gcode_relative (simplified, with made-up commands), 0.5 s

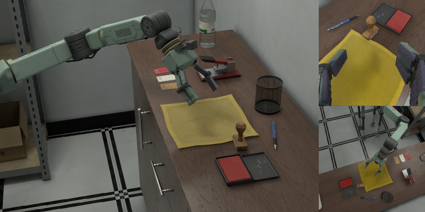R 887 -317 946, 41 -62 -67, -82 -57 3, 87. Camera 514 -1591 1726, 16 83 -53, 98 -21 -4

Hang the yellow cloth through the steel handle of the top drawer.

G91 G1 X74.5 Y-23.3 Z-41.7 A-3.7 B2.4 C9.2 S83.7
